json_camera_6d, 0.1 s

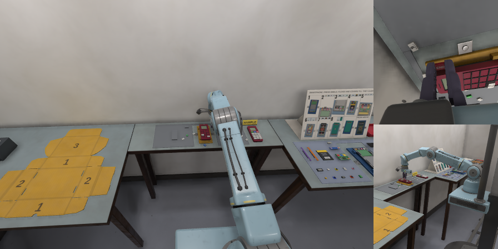R 163 -4 1020, 0 74 68, 1 68 -74, 13. Camera 1536, 0 -73 -68
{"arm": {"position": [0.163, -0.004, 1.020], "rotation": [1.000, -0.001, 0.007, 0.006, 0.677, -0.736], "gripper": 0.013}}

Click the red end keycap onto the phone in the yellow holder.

{"arm": {"position": [0.154, -0.008, 1.003], "rotation": [0.935, -0.239, 0.264, 0.356, 0.633, -0.688], "gripper": 0.007}}
